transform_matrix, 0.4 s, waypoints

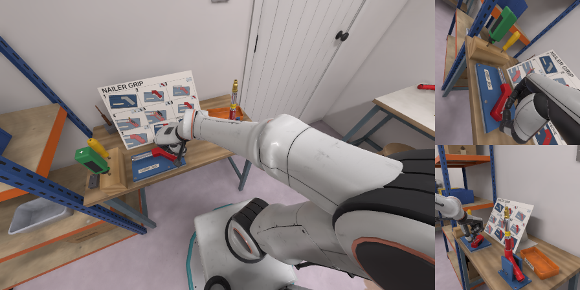R 443 204 64, 17 -5 -98, 63 78 7, 0, tips 25 53 155, 26 76 157, 9 62 94, -14 59 84, -31 58 76. Base. Camera 13 135 615, 59 -18 -78, -29 -96 0
matrix: -0.761 0.626 0.168 0.443 0.628 0.777 -0.052 0.204 -0.163 0.065 -0.984 0.064; gripper: 0.000; thumb: 0.025 0.053 0.155; index: 0.026 0.076 0.157; middle: 0.009 0.062 0.094; ring: -0.014 0.059 0.084; little: -0.031 0.058 0.076
base: 0.000 0.000 0.000

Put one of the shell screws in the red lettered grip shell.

matrix: -0.761 0.626 0.169 0.443 0.628 0.777 -0.052 0.204 -0.164 0.067 -0.984 0.061; thumb: 0.025 0.056 0.154; index: 0.027 0.072 0.155; ring: -0.015 0.059 0.084; little: -0.030 0.058 0.076
